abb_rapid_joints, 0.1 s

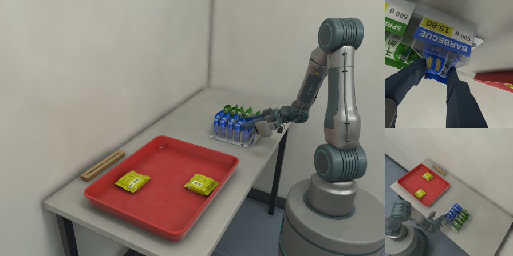R joints 48 16 144 117 50 -163, 456 -224 91, 87 5 -49, -8 100 -4, 47. Torso joints 49. Base. Camera -46 1041 770, 47 -75 -46, -84 -54 2
MoveAbsJ [48.5,16.3,144.1,116.7,50.1,-162.9], vmax, fine, tool0;
g_MoveTo 46.6;
Set_torso [48.8];
Set_base [0.0,0.0,0.0];

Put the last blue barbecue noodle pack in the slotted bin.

MoveAbsJ [48.4,16.4,144.2,116.5,50.2,-162.5], vmax, fine, tool0;
g_MoveTo 58.6;
Set_base [-0.2,0.0,0.0];
